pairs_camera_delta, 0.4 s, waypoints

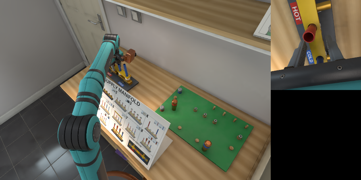R -129 -157 1091, 3 53 85, 75 -58 33, 42. Base. Camera 833, -13 -61 -78

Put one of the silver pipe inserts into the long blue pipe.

position x=-5 y=-51 z=-68 rotation rx=+0.0 ry=-0.1 rz=-0.2
